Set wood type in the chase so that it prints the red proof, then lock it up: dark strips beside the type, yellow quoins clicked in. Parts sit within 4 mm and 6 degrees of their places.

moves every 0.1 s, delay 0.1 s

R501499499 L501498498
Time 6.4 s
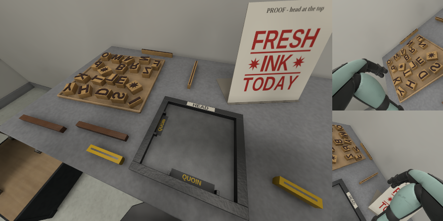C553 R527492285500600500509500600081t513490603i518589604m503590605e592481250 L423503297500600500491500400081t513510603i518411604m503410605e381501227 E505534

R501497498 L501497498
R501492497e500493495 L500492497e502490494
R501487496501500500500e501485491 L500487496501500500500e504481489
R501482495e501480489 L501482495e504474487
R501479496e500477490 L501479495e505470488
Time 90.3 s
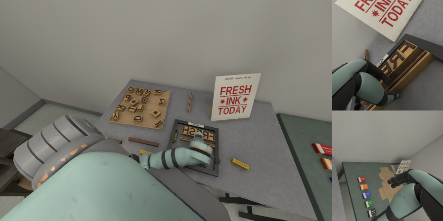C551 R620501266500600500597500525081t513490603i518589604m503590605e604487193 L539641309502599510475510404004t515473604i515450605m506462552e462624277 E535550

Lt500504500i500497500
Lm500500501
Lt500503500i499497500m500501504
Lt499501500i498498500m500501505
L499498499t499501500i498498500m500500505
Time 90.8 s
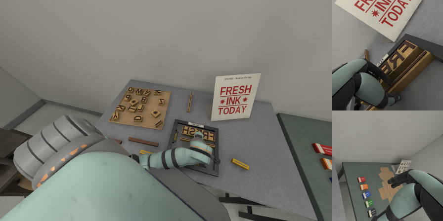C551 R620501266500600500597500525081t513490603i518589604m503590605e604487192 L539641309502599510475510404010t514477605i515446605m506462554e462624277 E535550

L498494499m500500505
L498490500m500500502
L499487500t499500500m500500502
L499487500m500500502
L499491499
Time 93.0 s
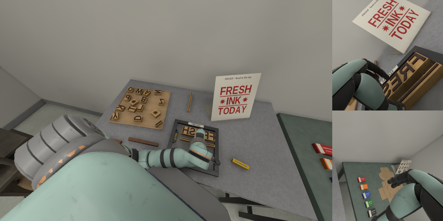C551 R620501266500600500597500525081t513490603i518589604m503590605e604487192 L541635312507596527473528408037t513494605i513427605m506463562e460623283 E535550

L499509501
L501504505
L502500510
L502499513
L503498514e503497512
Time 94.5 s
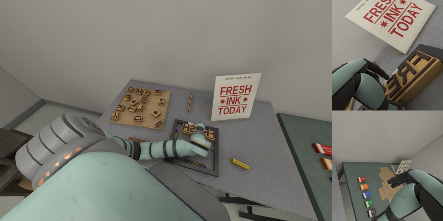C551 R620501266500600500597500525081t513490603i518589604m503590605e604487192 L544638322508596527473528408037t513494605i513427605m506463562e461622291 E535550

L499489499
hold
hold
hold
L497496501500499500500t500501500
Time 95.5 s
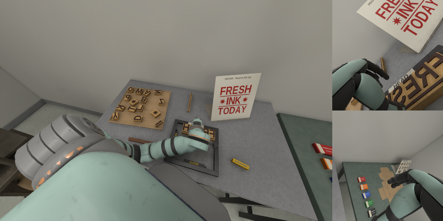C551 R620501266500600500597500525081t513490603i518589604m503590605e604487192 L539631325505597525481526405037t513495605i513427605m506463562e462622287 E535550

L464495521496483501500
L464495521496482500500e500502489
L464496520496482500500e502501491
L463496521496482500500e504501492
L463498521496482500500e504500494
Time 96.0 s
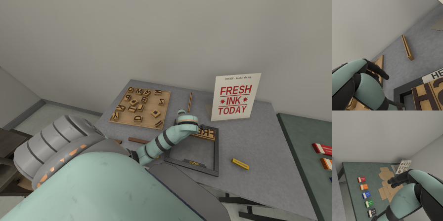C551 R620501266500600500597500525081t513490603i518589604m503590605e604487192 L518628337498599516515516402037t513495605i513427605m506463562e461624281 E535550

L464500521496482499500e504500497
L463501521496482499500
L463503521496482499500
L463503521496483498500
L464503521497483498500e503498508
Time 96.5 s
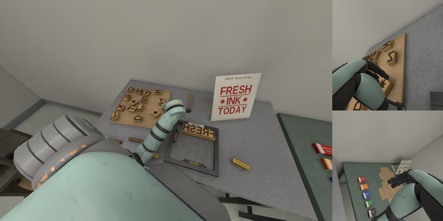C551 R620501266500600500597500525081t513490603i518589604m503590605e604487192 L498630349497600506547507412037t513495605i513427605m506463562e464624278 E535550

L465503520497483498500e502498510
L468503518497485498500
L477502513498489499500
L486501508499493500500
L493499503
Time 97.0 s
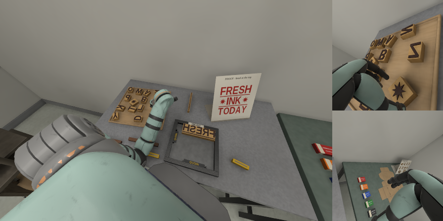C551 R620501266500600500597500525081t513490603i518589604m503590605e604487192 L483632358500600500568500427037t513495605i513427605m506463562e466623282 E535550

L498498500501499500500
hold
hold
hold
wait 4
L500506500500501500500
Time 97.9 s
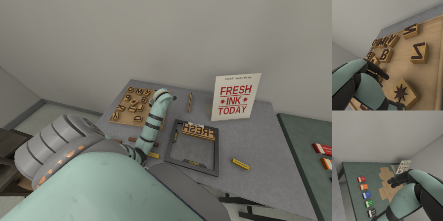C551 R620501266500600500597500525081t513490603i518589604m503590605e604487192 L482632358500600500570500428037t513495605i513427605m506463562e467623283 E535550

L500513499
L499515499
L499513500
L499509500
L499505499500500499500
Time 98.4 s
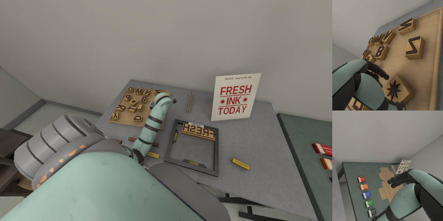C551 R620501266500600500597500525081t513490603i518589604m503590605e604487192 L482638358499600500569501428037t513495605i513427605m506463562e463623282 E535550

L499502499
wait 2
Lt500498500i500503500
Lt500496500i500505500
Lt500496500i500505500
Lt500496500i500505500
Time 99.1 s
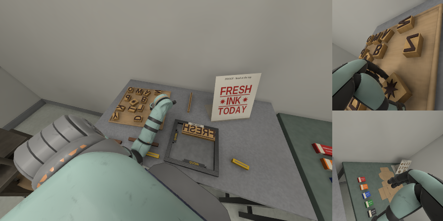C551 R620501266500600500597500525081t513490603i518589604m503590605e604487192 L482640358500600500569500428034t513493605i513430605m506463562e462623281 E535550

Lt500501500i500501500
Lt500494500i500506500
Lt501487499i501512499m500500497
Lt501483498i501516498
hold
L499495500t501482498i501518497m500500497e499500503
L499490500
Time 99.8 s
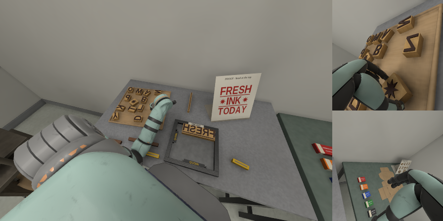C551 R620501266500600500597500525081t513490603i518589604m503590605e604487192 L482640358500600500569500428030t513490605i513433605m506463559e462623281 E535550

L500483499500501500500m500500497
L502477497
L509477492500504500500i502517497m500500498e509498503
L518480485500508500500e504499501
L529486477500512500500m500500498e502500496
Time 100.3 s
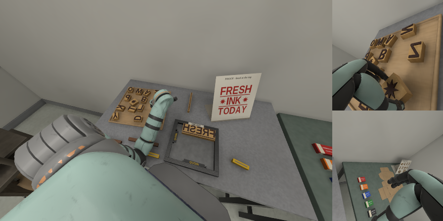C551 R620501266500600500597500525081t513490603i518589604m503590605e604487192 L484631357500600500567500425030t513490605i512433605m506463556e466623283 E535550

L537492471500515500500e500501493
L540495468499517500500e500501493
L542496466499518500500e502501494
L543496466499518499500e504500495
L544497466499518499500e506499497
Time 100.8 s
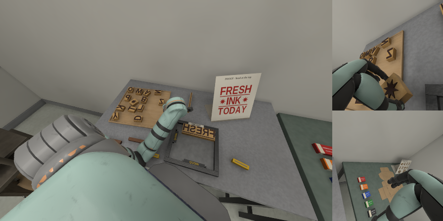C551 R620501266500600500597500525081t513490603i518589604m503590605e604487192 L504626342499600501543501410030t513490605i512433605m506463554e466623280 E535550

L543499466499518500500e506499501
L542502466499518500500e507499502
L543504466499518499500e508498503
L543506466499518499500t500482497m500499499e510497505
L542507466499518499500e511496509
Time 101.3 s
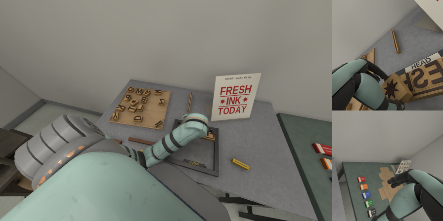C551 R620501266500600500597500525081t513490603i518589604m503590605e604487192 L528627323499600501510501401030t513490605i512433605m506463554e470622280 E535550

L542506467499518499500e513495512
L540506469499517499500e515493516
L536506472499515499500e516492516
L526504479499512499500e513494512
L515501487499507499500e508495510
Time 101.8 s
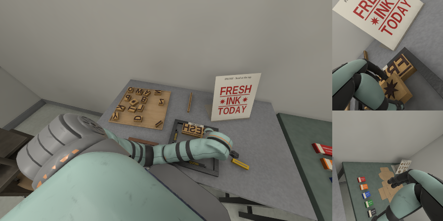C551 R620501266500600500597500525081t513490603i518589604m503590605e604487192 L550631306499600501479500402030t512490605i513433605m506462553e478619286 E535550

L506500493499503499500
L501499498
hold
hold
L499504500
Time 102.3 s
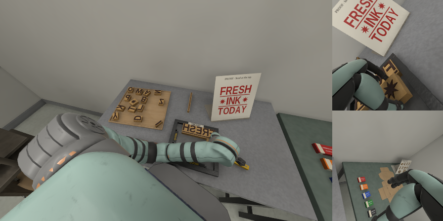C551 R620501266500600500597500525081t513490603i518589604m503590605e604487192 L555632302500600500472500404030t512490605i513433605m506462553e480618289 E535550

L499511501
L498514501
L498514500
L499510500500500499500
L499506500
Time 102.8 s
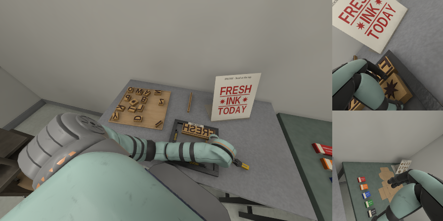C551 R620501266500600500597500525081t513490603i518589604m503590605e604487192 L555638302500600500472500404030t512490605i513433605m506462553e478618291 E535550

L501502499e501498505
L502500498
L501499499
hold
hold
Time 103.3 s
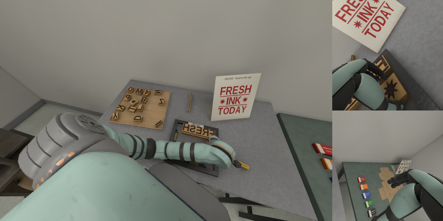C551 R620501266500600500597500525081t513490603i518589604m503590605e604487192 L555640302500600500472500404030t512490605i513433605m506462553e478617293 E535550

Lt501487498i502513498
Lt500496500i500505500
Lt500501500i500499500
Lt500501500i500499500
Lt500501500i500498500
Lt500502500i500498500
Lt500504500i500495500m500500501
Lt501503500i500496500m500501504
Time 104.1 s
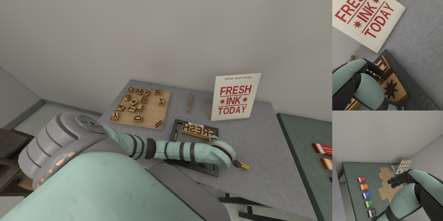C551 R620501266500600500597500525081t513490603i518589604m503590605e604487192 L556640302500600500472500404035t512493604i513430606m506462553e478617293 E535550

L499498500t501501500m500500505
L499495500m500500505
L499490500m500500505
L497484500500501500500
L495479501500503499500m499501503
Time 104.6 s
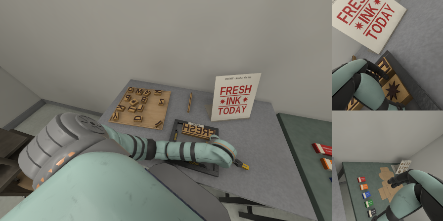C551 R620501266500600500597500525081t513490603i518589604m503590605e604487192 L556637302500600500472500404038t513495604i513427606m506463560e478617292 E535550

L490480504499506496500
L485485508498509494500e478499523
L480489511497513492500e466495535
L476492512496515491500e457491540
L474494513495514491500e452486539
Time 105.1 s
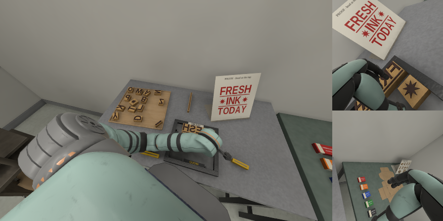C551 R620501266500600500597500525081t513490603i518589604m503590605e604487193 L549629306510599495456500410038t513495604i513427606m505463562e469617300 E535550

L471495515495514493500
L465497518496511494500
L459500521497508495500
L454501524497506497500
L452502526498505498500e435462510
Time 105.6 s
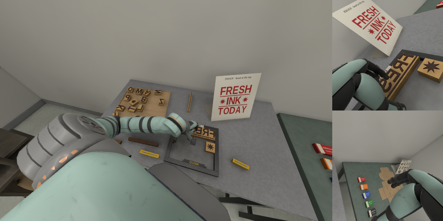C551 R620501266500600500597500525081t513490603i518589604m503590605e604487192 L530628316520597485438500422038t513495604i513427606m505463562e439607316 E535550

L451504526498505498500
L451504525498505498500
L452503525498505497500
L453502525498504497500
L455502523498504498500
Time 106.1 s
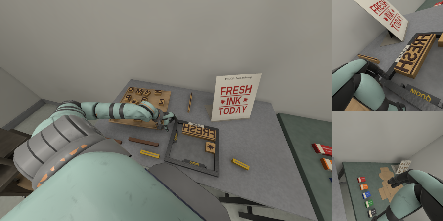C551 R620501266500600500597500525081t513490603i518589604m503590605e604487192 L504631330523595479431501428038t513495604i513427606m505463562e407583317 E535550

L460502520498504498500
L471501515498503499500
L482500510
L492499504
L498498500500500499500
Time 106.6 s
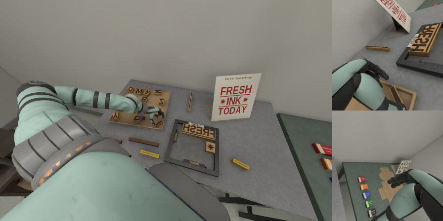C551 R620501266500600500597500525081t513490603i518589604m503590605e604487192 L488632339523594475427500432038t513495604i513427606m505463562e397559316 E535550

hold
hold
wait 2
L500499498
L501499497
hold
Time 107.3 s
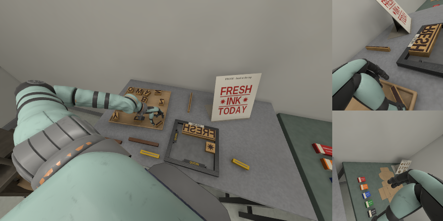C551 R620501266500600500597500525081t513490603i518589604m503590605e604487192 L488632339524594475427501432038t513495604i513427606m505463562e396559316 E535550

hold
hold
L499504499500501501500
L499511500
L499514500500501501500
L500512499
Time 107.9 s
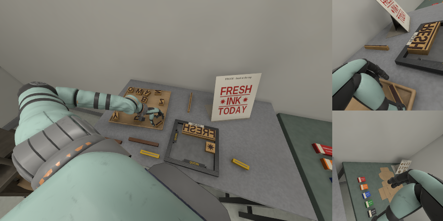C551 R620501266500600500597500525081t513490603i518589604m503590605e604487192 L488634339523594475426500432038t513495604i513427606m505463562e397561316 E535550

L500509499
L500505499
L500501499
hold
hold
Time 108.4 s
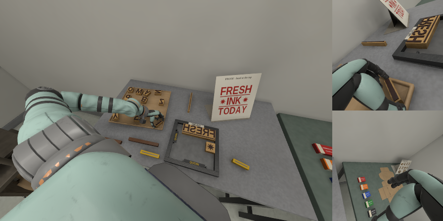C551 R620501266500600500597500525081t513490603i518589604m503590605e604487192 L488640339522594475426499433037t513495604i513427606m505463562e397565316 E535550

Lt500497500i500502500
Lt500495500i500504500
Li500504500
Lt500496500i500504500
Lt500496500i500504500
Lt500498500i500503500
Lt501491499i501509499m501500498
Lt501485498i501515498m501500497
Lt501484498i502516498
L500495499t501482497i502518497m500500497
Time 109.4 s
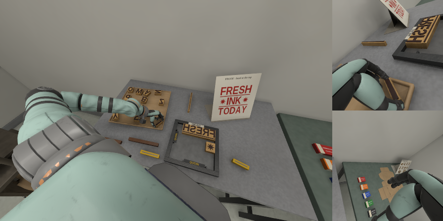C551 R620501266500600500597500525081t513490603i518589604m503590605e604487192 L488640339522594475426499433029t513489604i513432605m506463560e397565316 E535550

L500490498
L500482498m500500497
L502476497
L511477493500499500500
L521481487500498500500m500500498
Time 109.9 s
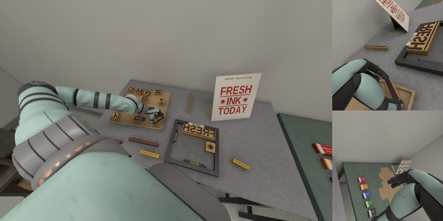C551 R620501266500600500597500525081t513490603i518589604m503590605e604487192 L489632338522594475426499432029t513489604i513432605m506463556e397560316 E535550

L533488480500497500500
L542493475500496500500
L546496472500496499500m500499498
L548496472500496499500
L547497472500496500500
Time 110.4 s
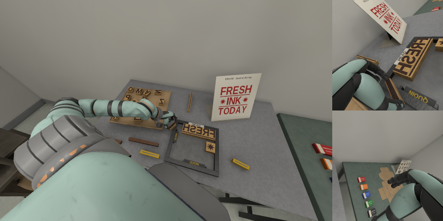C551 R620501266500600500597500525081t513490603i518589604m503590605e604487192 L510628326524594476431499428029t513489604i513432605m506463553e406579318 E535550

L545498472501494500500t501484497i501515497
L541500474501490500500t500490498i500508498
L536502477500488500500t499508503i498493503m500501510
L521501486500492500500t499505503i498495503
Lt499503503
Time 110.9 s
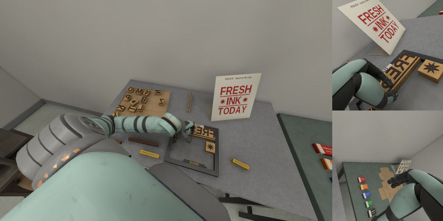C551 R620501266500600500597500525081t513490603i518589604m503590605e604487192 L532628313528594480443499418005t513473603i514448604m506464558e433605315 E535550

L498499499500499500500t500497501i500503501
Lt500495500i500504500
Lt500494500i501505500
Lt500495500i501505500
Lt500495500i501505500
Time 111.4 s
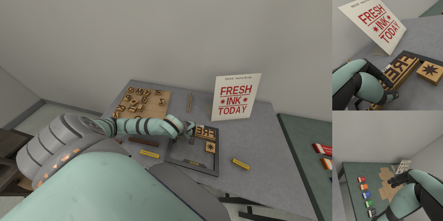C551 R620501266500600500597500525081t513490603i518589604m503590605e604487192 L532628313528594481445499417000t513470605i513451605m506463563e436607314 E535550

Lt500498500i500502500
L504498500501499501500t500509500i499492500
L510497501502497502500t500515500i499486500
L522495503503495505500t500519500i499482500
L535493505505492508500t500519500i500482500
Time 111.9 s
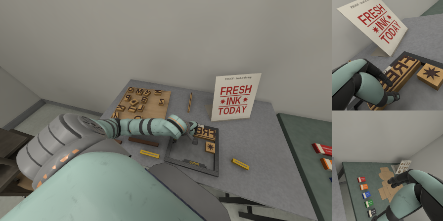C551 R620501266500600500597500525081t513490603i518589604m503590605e604487192 L536628313526595484447500415011t513477605i513444606m506463563e440609314 E535550

L544493507506489510500t500515500i500486500
L548494507506488512500
L547495507506489512500e571494487
L543497506505490511500e562487489
L533499504504492508500
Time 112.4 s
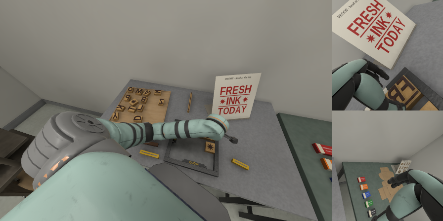C551 R620501266500600500597500525081t513490603i518589604m503590605e603487192 L559626318507600496465499406037t513494605i513427606m506463563e475611309 E535550

L520499503503495505500
L509499503502497502500
L502498501
hold
hold
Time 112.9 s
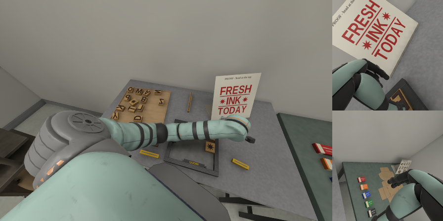C551 R620501266500600500597500525081t513490603i518589604m503590605e604487192 L568626319500600500472500404037t513495605i513427606m506463563e490606305 E535550

L499499500500500500500
hold
L497499500
L490499500500501501500
L481499501501503503500
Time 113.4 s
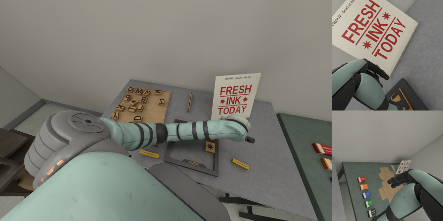C551 R620501266500600500597500525081t513490603i518589604m503590605e603487192 L567626319499600500472500404037t513495605i513427606m506463563e490607305 E535550

L467499502502504506500
L455500502503506508500e470514497
L448500502504507510500e464514498
L446502502504507510500e461514497
L445506502504507510500e458512498
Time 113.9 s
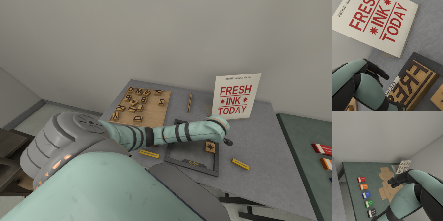C551 R620501266500600500597500525081t513490603i518589604m503590605e604487192 L545627321487599506462500408037t513495605i513427606m506463563e476613304 E535550

L446508503504507511500e455507501
L450509502504506510500e455501504
L456508502504505508500
L468506501503504506500
L481503501502502504500
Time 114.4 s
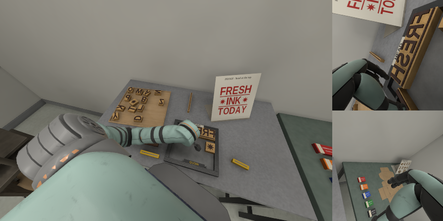C551 R620501266500600500597500525081t513490603i518589604m503590605e604487192 L521631322474595515451500413037t513495605i513427606m506463563e452616306 E535550

L492501500
L498500499500500501500
hold
hold
hold
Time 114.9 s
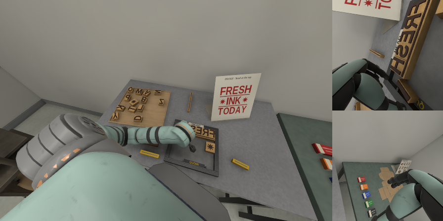C551 R620501266500600500597500525081t513490603i518589604m503590605e604487192 L516632322470594517450500414037t513495605i513427606m506463563e447615306 E535550

hold
L498499501
L498499501
hold
hold
L499505500
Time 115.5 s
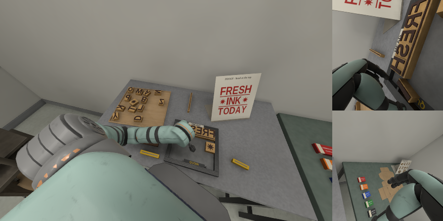C551 R620501266500600500597500525081t513490603i518589604m503590605e604487192 L516632323470594517450500414037t513495605i513427606m506463563e447615306 E535550

L499512500
L499514500
L499513499e497495509
L499509499e498496507
L499505499e499497504
